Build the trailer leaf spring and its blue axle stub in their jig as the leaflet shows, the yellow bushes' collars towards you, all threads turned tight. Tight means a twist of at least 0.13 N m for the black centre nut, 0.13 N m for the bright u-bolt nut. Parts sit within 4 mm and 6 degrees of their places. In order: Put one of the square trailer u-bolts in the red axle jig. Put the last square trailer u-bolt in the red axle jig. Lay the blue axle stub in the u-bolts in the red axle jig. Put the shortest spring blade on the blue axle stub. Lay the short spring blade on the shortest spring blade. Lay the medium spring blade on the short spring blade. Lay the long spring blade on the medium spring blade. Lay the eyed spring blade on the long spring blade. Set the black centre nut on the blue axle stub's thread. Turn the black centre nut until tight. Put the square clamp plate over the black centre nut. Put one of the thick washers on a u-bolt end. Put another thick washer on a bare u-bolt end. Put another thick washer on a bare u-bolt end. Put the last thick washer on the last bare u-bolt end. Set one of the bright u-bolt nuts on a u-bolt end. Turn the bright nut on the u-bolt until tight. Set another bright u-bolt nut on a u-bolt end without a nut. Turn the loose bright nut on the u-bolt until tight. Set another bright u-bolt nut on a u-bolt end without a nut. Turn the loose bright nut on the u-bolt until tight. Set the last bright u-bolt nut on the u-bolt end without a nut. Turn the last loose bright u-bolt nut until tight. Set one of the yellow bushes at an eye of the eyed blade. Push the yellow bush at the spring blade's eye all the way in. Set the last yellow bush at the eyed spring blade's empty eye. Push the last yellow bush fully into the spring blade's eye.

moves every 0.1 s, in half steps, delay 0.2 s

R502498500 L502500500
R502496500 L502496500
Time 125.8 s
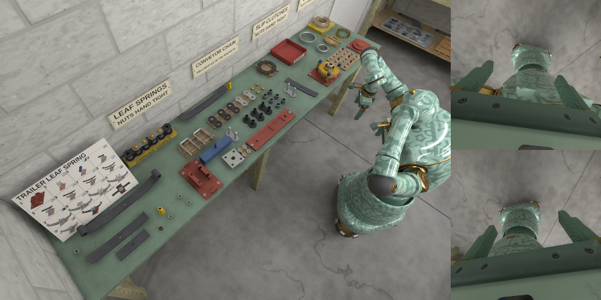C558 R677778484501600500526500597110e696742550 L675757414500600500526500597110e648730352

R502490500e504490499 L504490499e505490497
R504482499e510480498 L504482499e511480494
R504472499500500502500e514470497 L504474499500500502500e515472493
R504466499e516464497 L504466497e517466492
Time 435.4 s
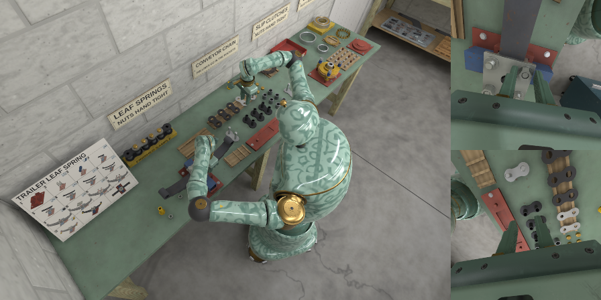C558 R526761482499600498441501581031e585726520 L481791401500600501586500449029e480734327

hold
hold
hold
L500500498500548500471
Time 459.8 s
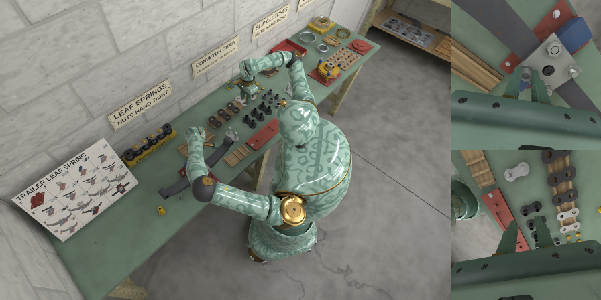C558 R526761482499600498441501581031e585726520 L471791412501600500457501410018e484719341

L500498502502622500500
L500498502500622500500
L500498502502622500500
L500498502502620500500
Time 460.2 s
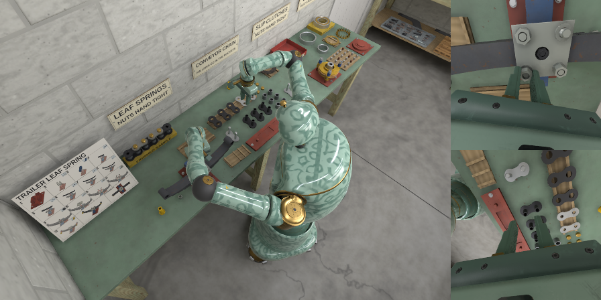C558 R526761482499600498441501581031e585726520 L471791412501600500403501475018e484718342

L500498502502620500500
L500498502502622502500
L500498502502622502500
L500498502502622500500
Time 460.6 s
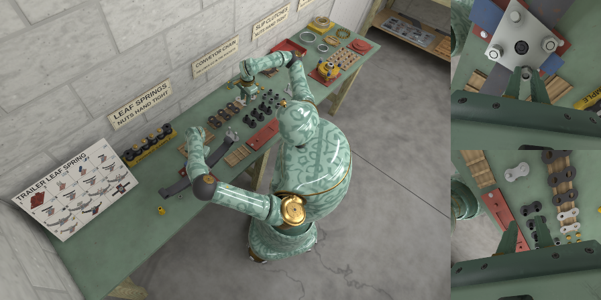C558 R526761482499600498441501581031e585726520 L471791412501600500419500558018e484718342

L500498502500622500500
L500498502500620502500
L500498502502620502500
L500498502502614500500
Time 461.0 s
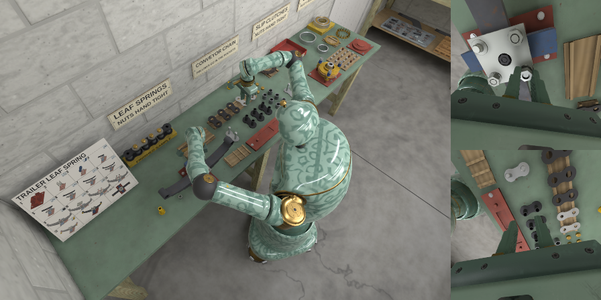C558 R526761482499600498441501581031e585726520 L471791412501600500492500600018e484717342

L500498502502574500500
L500498502502520502511
L500498502500456502500
L502498500500408500500
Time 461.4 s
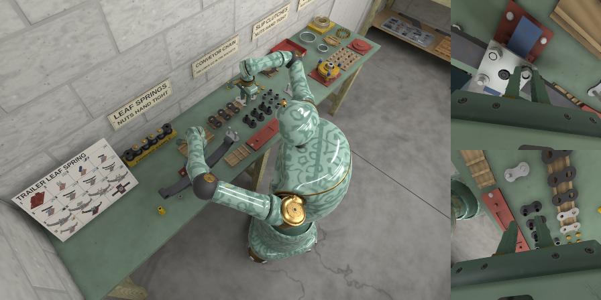C558 R526761482499600498441501581031e585726520 L471791412500600501543499590029e485717342

L502500498500384500500
L502500498502378500500
L502500500502378500500
L500500500500378500500
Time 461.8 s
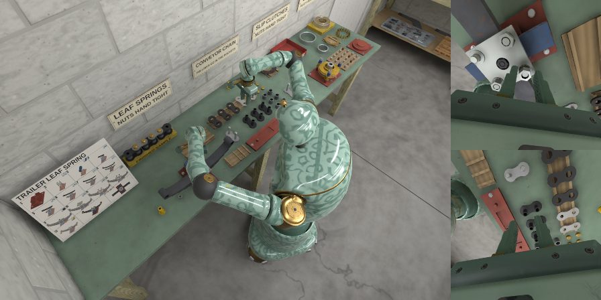C558 R526761482499600498441501581031e585726520 L471791412500600501471499596029e484717342

L500498500500380500500e502494502
L502498500500380500500
L502498498500378500500
L502500498500378500500
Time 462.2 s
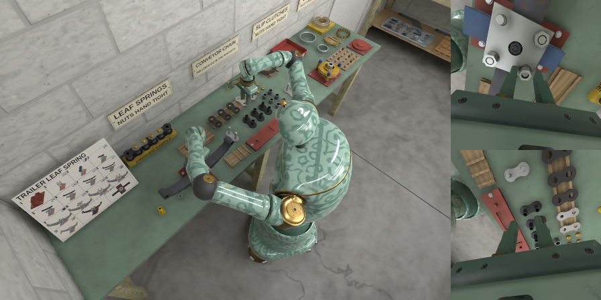C558 R526761482499600498441501581031e585726520 L471791412500600501408500539029e484717342

L500500500500378500500
L500500500500380500500
L502498500500380500500
L502498500500378500500
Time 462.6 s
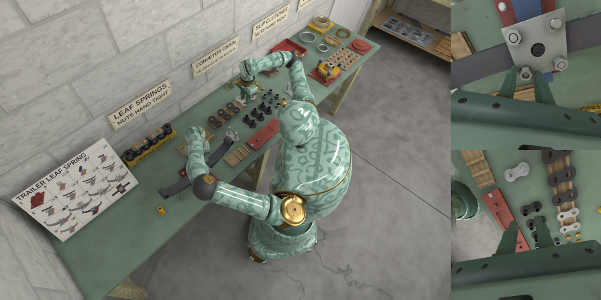C558 R526761482499600498441501581031e585726520 L471791412501600501411501455029e484718342

L500498500500378500500
L500500500500378500500
L502500500500380500500
L502500500500380500500
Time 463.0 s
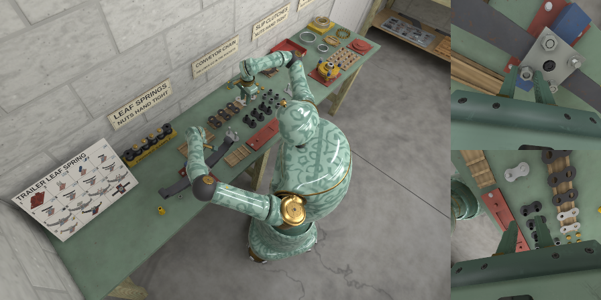C558 R526761482499600498441501581031e585726520 L471791412501600501478501402029e484719342

L502498500500378500500
L500498500500378500500
L500498500500380500500
L502498498500380500500
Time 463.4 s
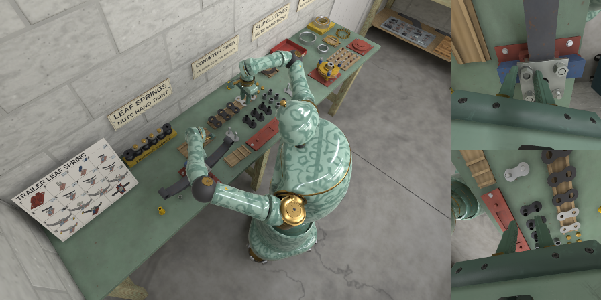C558 R526761482499600498441501581031e585726520 L471791412501600501560500420029e483720341

L502500498500378500500
L502500500500386500500
L500500500500428500500
L500498500500472500500
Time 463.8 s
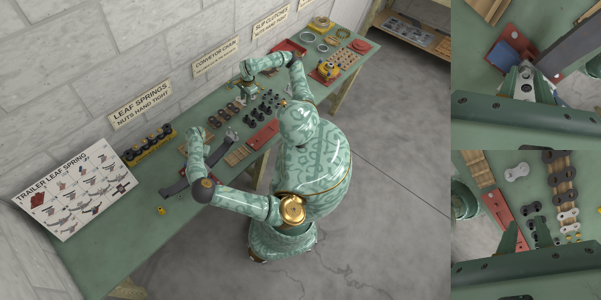C558 R526761482499600498441501581031e585726520 L471791412500600501600500493029e483722340

hold
hold
L502498500500548500471
L502498500500598500500
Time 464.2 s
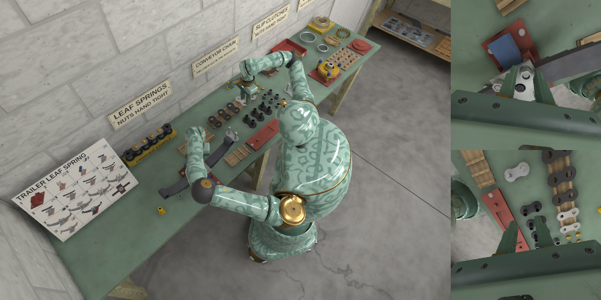C558 R526761482499600498441501581031e585726520 L471791412500600501600500506029e483722340

L502498500500620500500
L500500498500620500500
L500500498500622500500
L500500498500622502500
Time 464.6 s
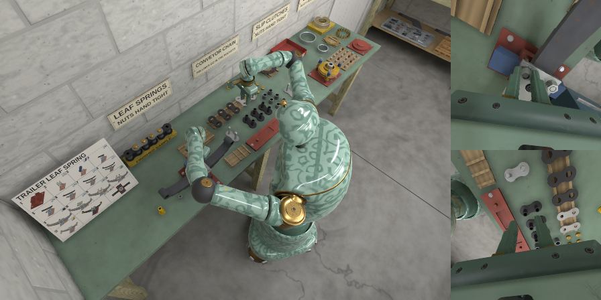C558 R526761482499600498441501581031e585726520 L471791412501600501576500435018e483721341

L500500500500622502500
L500500500500622500500
L498500500502622500500
L498500500502620502500
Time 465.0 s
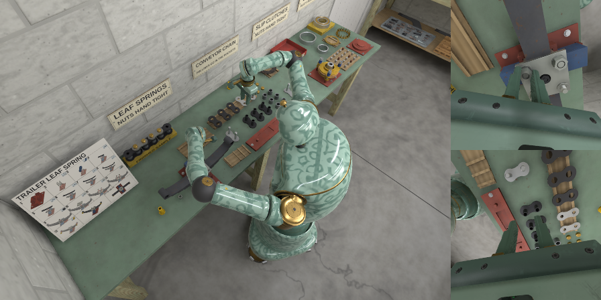C558 R526761482499600498441501581031e585726520 L471791412501600500499500400018e484720341

L498500500502620502500
L498500500502622502500
L500500502502622502500
L500500502502622502500
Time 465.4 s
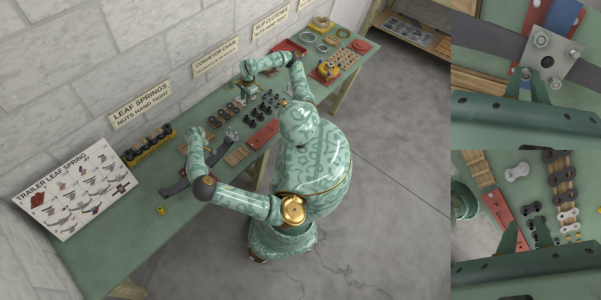C558 R526761482499600498441501581031e585726520 L471791412501600500423501437018e484719341

L500500502502622500500
L500500502502622500500
L500500502502620500500
L500500502502620500500
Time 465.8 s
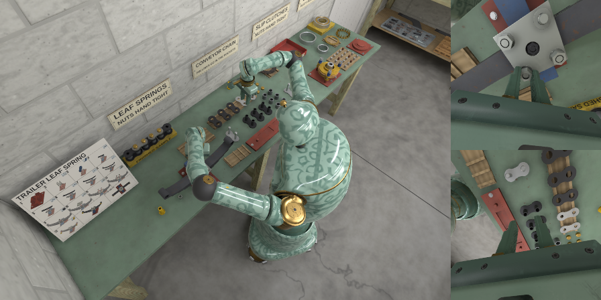C558 R526761482499600498441501581031e585726520 L471791412501600500402501519018e484718342

L500500502502622500500
L502500502502622502500
L502500502502622502500
L502500502502622500500
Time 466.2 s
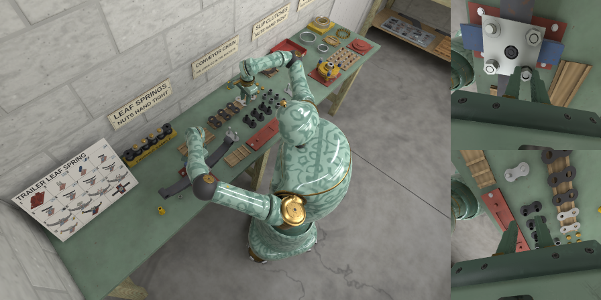C558 R526761482499600498441501581031e585726520 L471791412501600500451500587018e484717342

L502500502502622500500
L502500502502612500500
L502500500502572500500
L502500500502520500511
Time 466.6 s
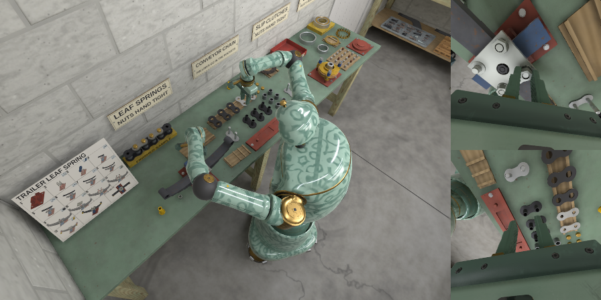C558 R526761482499600498441501581031e585726520 L471791412501600500534499594018e485717342

L502500500500458500500
L502500500500408500500
L500498500500384500500
L500498500500378500500
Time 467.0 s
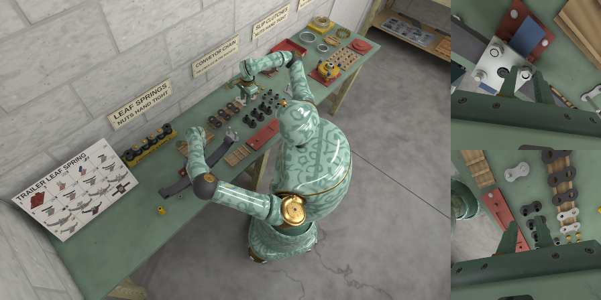C558 R526761482499600498441501581031e585726520 L471792412501600500514500599029e484717342

L500498500500378500500
L500500500500378500500
L500500498500378500500
L502498498500378500500
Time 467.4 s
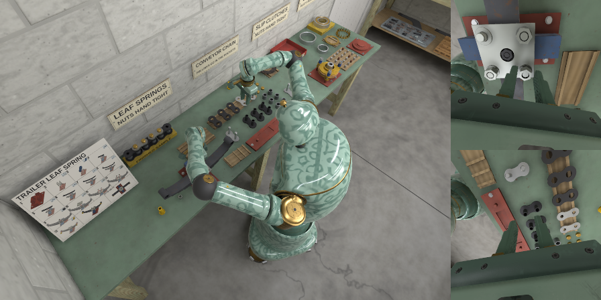C558 R526761482499600498441501581031e585726520 L471791412501600501433500574029e484718342

L502498500500380500500e502494498
L502498500500380500500
L500498500500378500500
L500500500500378500500
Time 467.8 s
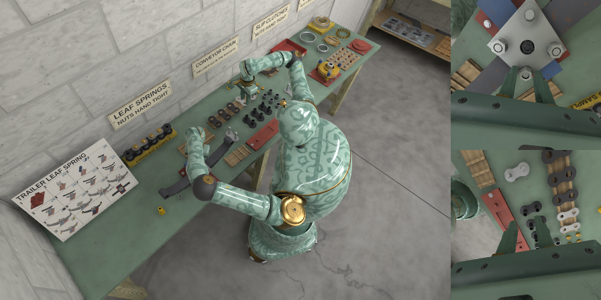C558 R526761482499600498441501581031e585726520 L471791412501600501400501497029e484718342

L502500500500380500500
L502500500500380500500
L502498500500378500500
L502498500498378498500
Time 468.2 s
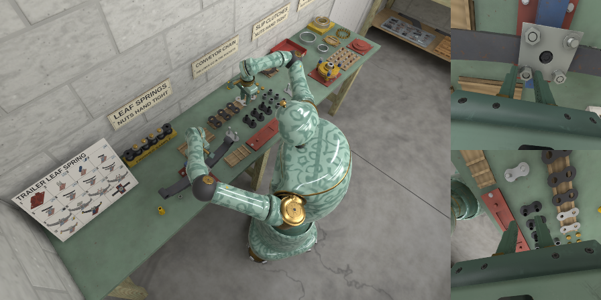C558 R526761482499600498441501581031e585726520 L471791412501600501438501421029e484719341

L500500500500378498500
L500500500500380500500
L502500498500380500500
L502498500498380500500
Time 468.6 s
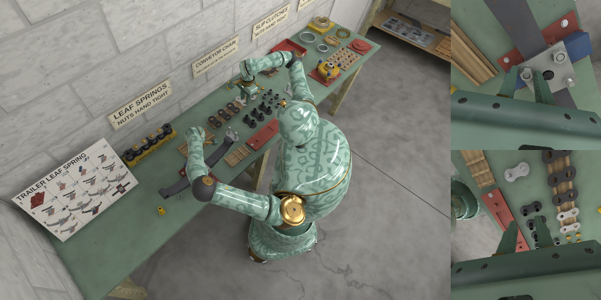C558 R526761482499600498441501581031e585726520 L471792412501600501521501402029e483720341

L502498500500378500500
L500498500500378500500
L500500498500378498500
L502500500500388498500
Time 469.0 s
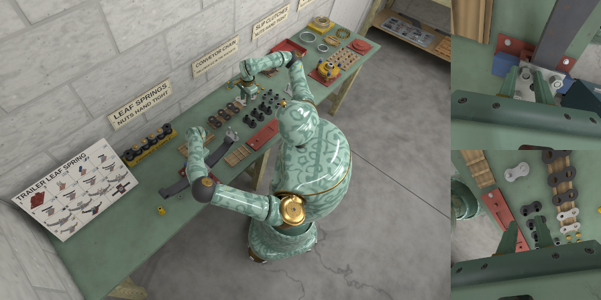C558 R526761482499600498441501581031e585726520 L471791412500600501588500453029e483721340

L502500500500428500500
L502498500500472500500
hold
L500498500500500500500
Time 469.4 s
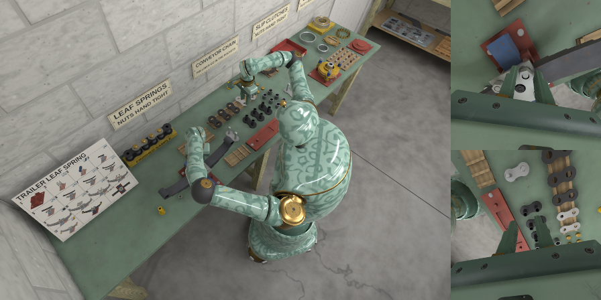C558 R526761482499600498441501581031e585726520 L471791412501600501600499505029e483722340

L500500500500508500471
L500500498500548502500
L500500498500592502500
L498500498500616502500
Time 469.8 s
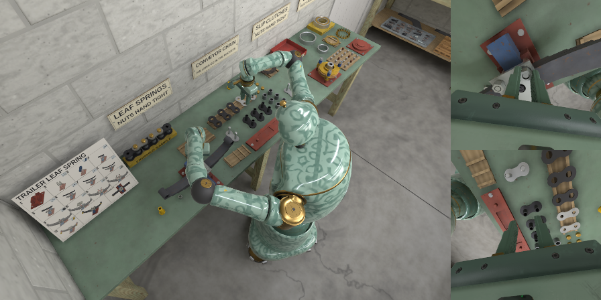C558 R526761482499600498441501581031e585726520 L471791412501600501600499492018e483722340

L498500498500622502500
L498500498500622502500
L498500498500620502500
L498500498500620502500
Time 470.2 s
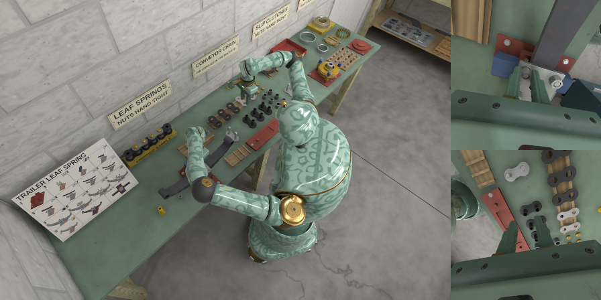C558 R526761482499600498441501581031e585726520 L471791412501600501560500420018e483721341

L498500500500622502500
L498500500500622502500
L496500501502622502500
L496500501502622502500
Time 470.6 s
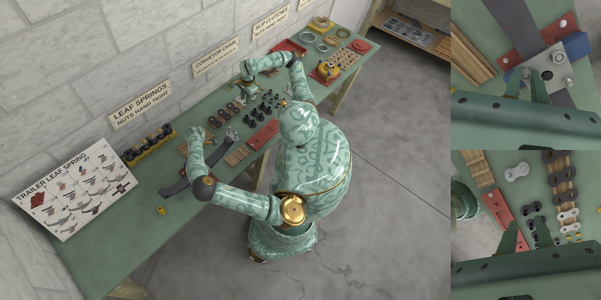C558 R526761482499600498441501581031e584726520 L471791412501600500477500403018e484719342

L498500500502622502500
L498500500502620502500
L498500502502620502500
L498500502502622502500
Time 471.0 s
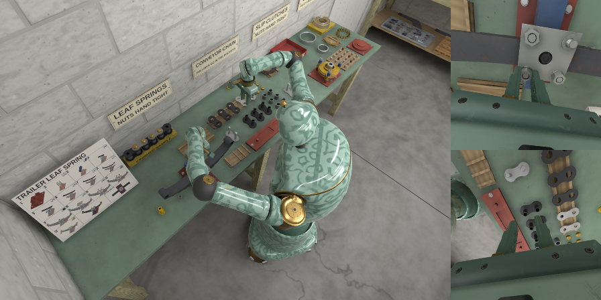C558 R526761482499600498441501581031e584726520 L471792412501600500411501455018e484718342

L498500502502622502500
L498500502502622500500
L498500502502622500500
L500500502502622500500
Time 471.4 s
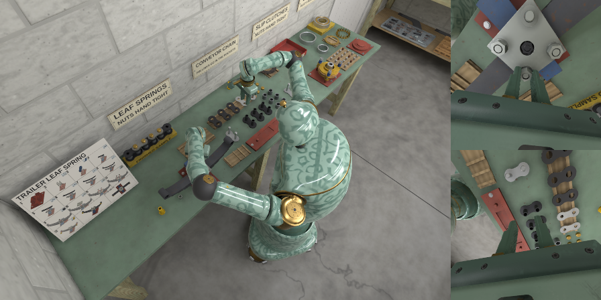C558 R526761482499600498441501581031e584726520 L471792412500600500408500539018e484718342

L500500502502620500500
L500500502502620500500
L500500502502622500500
L500500502500622500500
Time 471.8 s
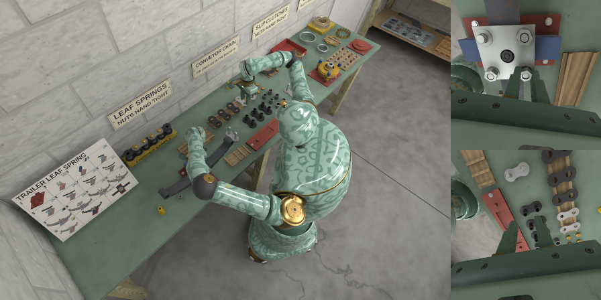C558 R526761482499600498441501581031e585726520 L470792412500600500470500596018e484717342

L500500500500614500500
L500500500502572500500
L500500500500520500511
L500500500500458500500
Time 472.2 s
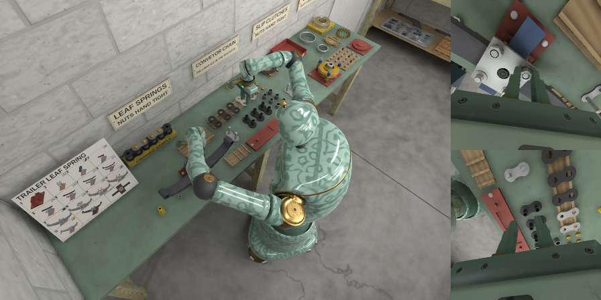C558 R526761482499600498441501581031e585726520 L470792412500600501543499590018e484717342

L502500500502408500500
L502500500502382500500
L502500500500378500500
L500500500500380500500
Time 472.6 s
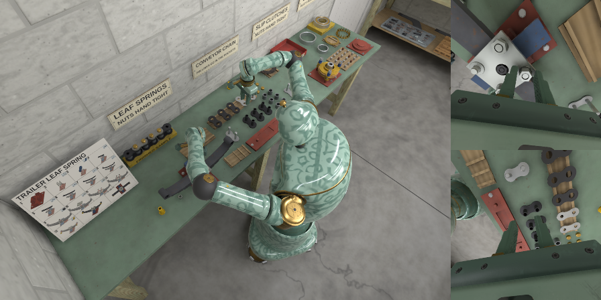C558 R526761482499600498441501581031e585726520 L470792412500600501492499600029e484718342

L500498500500380500500
L500498498500378500500e502496498
L502498498500378500500
L502498500500378500500
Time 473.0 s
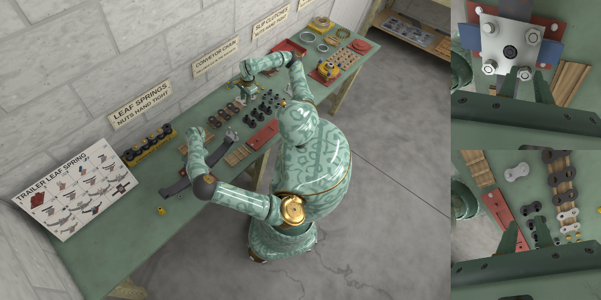C558 R526761482499600498441501581031e585726520 L470792412501600501418500558029e484718342

L502500500500380500500
L500500500500380500500
L500500500500378500500
L502498500500378502500
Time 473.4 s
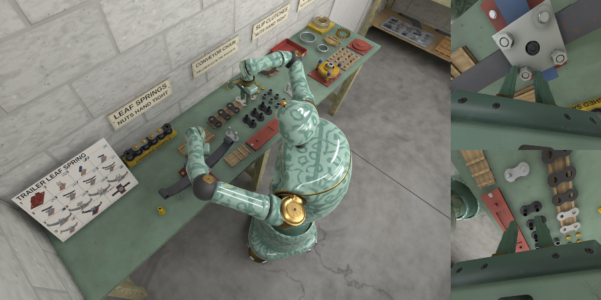C558 R526761482499600498441501581031e585726520 L470792412501600501403501475029e484718342

L502498500500378502500
L500498500500380500500
L500500498502380500500
L502500498500378500500
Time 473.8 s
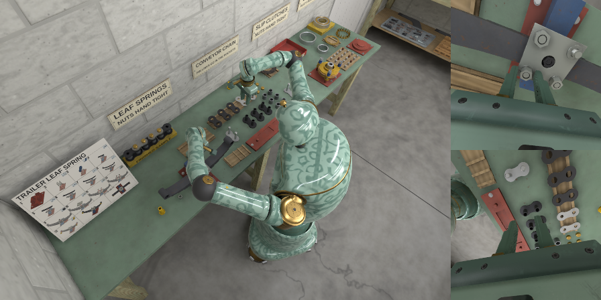C558 R526761482499600498441501581031e585726520 L470792412500600501457501410029e484719342

L502500500500378500500
L502498502500380500500
L502498500500380500500
L500500498500378500500
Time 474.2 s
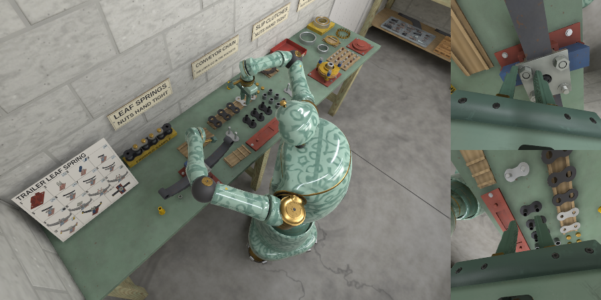C558 R526761482499600498441501581031e585726520 L470792412500600501542501409029e483721341

L500500498500378500500
L502500500502378500500e500500498
L502498500502388500500
L502498500500428500500
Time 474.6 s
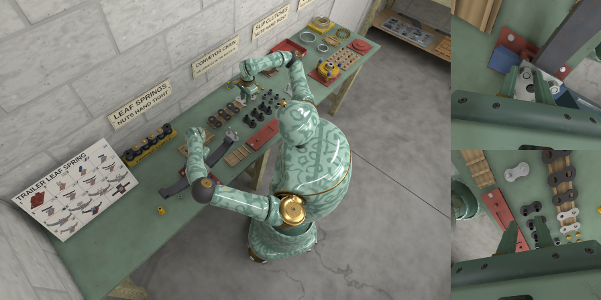C558 R526761482499600498441501581031e585726520 L470792412500600501597500474029e483722341

hold
L500500500500496500500
L500498500500500500500
L502498500500508500471
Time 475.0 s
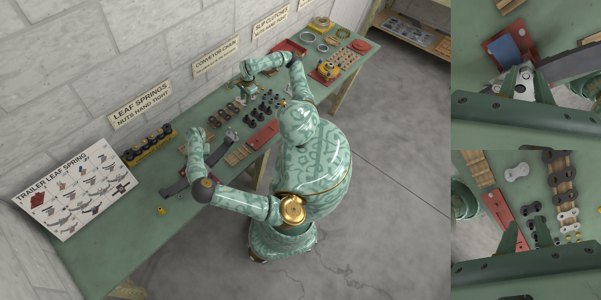C558 R526761482499600498441501581031e585726520 L470792412500600501600500506029e483722341

L502498500500548500500
L500498500500592500500
L500498500500616500500
L500498500500620500500
